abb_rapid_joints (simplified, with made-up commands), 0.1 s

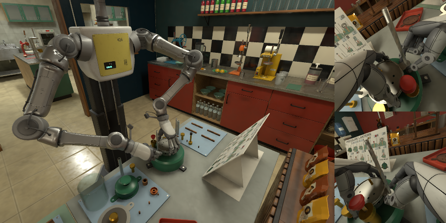R joints 17 44 -63 100 -10 -15 115, 523 -73 111, 0 77 -64, 100 0 0, 9, tips 16 32 134, 17 66 136, 7 49 68, -11 46 60. L joints 72 29 -118 108 20 -58 129, 509 -12 103, -15 -12 -98, -99 9 14, 102, tips 10 1 135, 32 -116 129, 9 -119 131, -23 -117 126. Torso joints 894. Base. Camera 980 -506 700, -59 65 -48, 74 67 0
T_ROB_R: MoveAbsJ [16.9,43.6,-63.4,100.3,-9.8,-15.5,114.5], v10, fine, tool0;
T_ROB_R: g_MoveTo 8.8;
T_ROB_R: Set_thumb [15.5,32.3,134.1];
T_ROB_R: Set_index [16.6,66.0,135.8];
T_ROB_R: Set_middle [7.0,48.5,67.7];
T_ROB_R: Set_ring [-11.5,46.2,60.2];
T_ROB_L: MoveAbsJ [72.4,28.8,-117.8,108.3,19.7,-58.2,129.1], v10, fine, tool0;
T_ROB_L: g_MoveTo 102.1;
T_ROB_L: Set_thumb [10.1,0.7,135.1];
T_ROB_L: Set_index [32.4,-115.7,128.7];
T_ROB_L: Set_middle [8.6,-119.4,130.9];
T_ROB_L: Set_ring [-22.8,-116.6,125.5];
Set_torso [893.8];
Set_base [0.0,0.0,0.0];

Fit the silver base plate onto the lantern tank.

T_ROB_R: MoveAbsJ [16.9,43.6,-63.5,100.2,-9.7,-15.6,114.5], v20, fine, tool0;
T_ROB_R: g_MoveTo 9.6;
T_ROB_R: Set_thumb [15.6,31.6,134.0];
T_ROB_R: Set_index [16.6,66.3,136.3];
T_ROB_R: Set_middle [7.0,48.5,67.6];
T_ROB_R: Set_ring [-11.5,45.8,60.7];
T_ROB_L: MoveAbsJ [72.3,28.9,-117.8,108.3,19.4,-58.3,129.2], v20, fine, tool0;
T_ROB_L: g_MoveTo 103.2;
T_ROB_L: Set_thumb [10.1,1.3,135.2];
T_ROB_L: Set_index [32.5,-116.7,127.7];
T_ROB_L: Set_middle [8.6,-120.4,129.8];
T_ROB_L: Set_ring [-22.6,-116.8,126.0];
Set_base [0.1,0.0,0.0];
